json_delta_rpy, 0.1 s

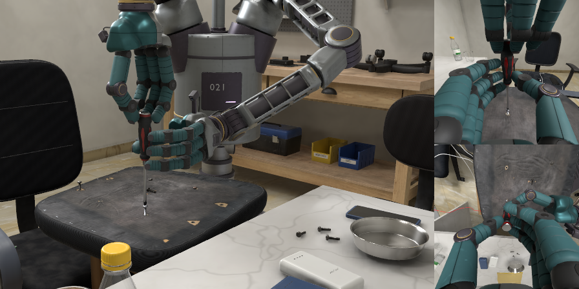R 826 -259 228, 0 1 -100, -77 63 0, 16, tips 0 -22 230, 37 7 232, 0 22 234, -37 18 234. L 828 -238 134, 75 -66 -1, -66 -75 0, 19, tips 0 26 232, 37 -26 234, 0 -20 235, -37 -14 234. Camera 2074 -178 461, -97 8 -25, 8 100 1

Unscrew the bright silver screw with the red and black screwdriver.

{"right": {"position": {"x": 2.6, "y": -0.4, "z": 0.0}, "rotation": {"roll": -0.1, "pitch": -0.1, "yaw": 10.4}, "grip": 0.01}, "left": {"position": {"x": 0.0, "y": 0.1, "z": 0.0}, "grip": 0.02}}
